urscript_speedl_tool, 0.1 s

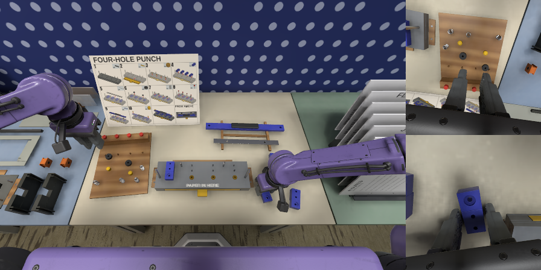R 226 696 208, 0 100 0, -98 0 -20, 40. L -327 498 290, 0 100 0, -100 0 0, 23. Base. Head 0 57. Camera 717, 0 84 54, 100 0 0

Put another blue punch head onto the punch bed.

speedl(in_tool([0.000, 0.000, 0.000, 0.00, 0.00, 0.00]), a=5) # right
rq_move(255) # right
speedl(in_tool([0.000, 0.000, 0.000, 0.00, 0.00, 0.00]), a=5) # left
rq_move(192) # left
set_base([0.000, 0.000, 0.00])
set_head([0.00, 0.00])
